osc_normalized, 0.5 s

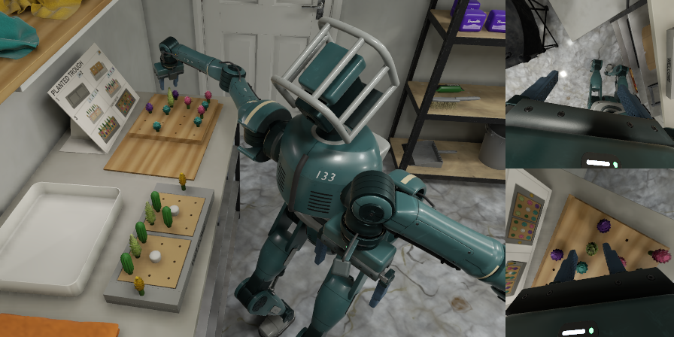R -54 -867 139, -8 -33 -94, -97 23 0, 48. L 320 260 352, 0 0 -100, 0 -100 0, 110. Base. Camera 727 416 960, -54 -53 -66, -71 70 2

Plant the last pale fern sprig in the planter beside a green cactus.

[-0.001, 0.000, -0.383, -0.014, 0.002, -0.001, 0.13, 0.000, 0.000, 0.000, 0.000, 0.000, 0.000, -1.00, 0.000, 0.000, 0.000]
